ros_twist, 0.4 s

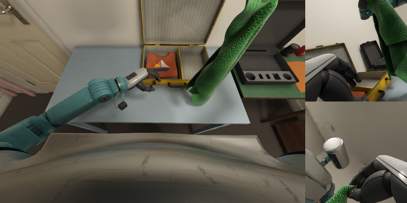R 378 -199 466, -54 70 -47, -29 37 88, 0, tips 15 42 124, 21 56 125, 5 49 123. L 389 -7 166, 11 -67 -73, -70 47 -54, 33, tips 15 -23 124, 22 -71 126, 4 -71 125. Base. Head 1 66. Camera 130 1 554, 41 0 -91, 1 -100 0

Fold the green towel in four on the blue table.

right_twist: {linear: {x: 0.000, y: 0.000, z: 0.000}, angular: {x: 0.00, y: 0.00, z: 0.00}}
right_gripper: {position: 0.000}
right_thumb: {thumb_x: 0.000, thumb_y: 0.000, thumb_z: 0.000}
right_index: {index_x: 0.000, index_y: 0.000, index_z: 0.000}
right_middle: {middle_x: 0.000, middle_y: 0.000, middle_z: 0.000}
left_twist: {linear: {x: 0.000, y: -0.057, z: -0.008}, angular: {x: -0.19, y: 0.47, z: 0.24}}
left_gripper: {position: 0.033}
left_thumb: {thumb_x: 0.000, thumb_y: 0.000, thumb_z: 0.000}
left_index: {index_x: 0.000, index_y: 0.000, index_z: 0.000}
left_middle: {middle_x: 0.000, middle_y: 0.000, middle_z: 0.000}
cmd_vel: {linear: {x: 0.000, y: 0.000}, angular: {z: 0.000}}
head: {pan: 0.00, tilt: 0.00}
